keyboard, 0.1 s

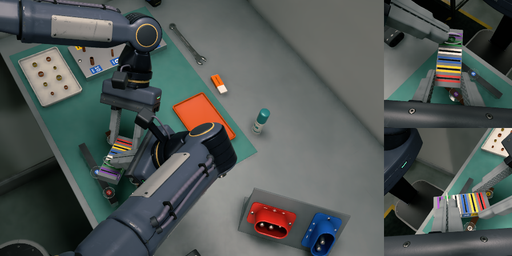R -69 702 325, -70 69 20, 35 8 93, 1. L -64 734 387, -11 75 -66, -94 14 31, 39. Camera 880, 9 86 50, 99 -10 0

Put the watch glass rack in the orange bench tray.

R> f2 x1 L> x39
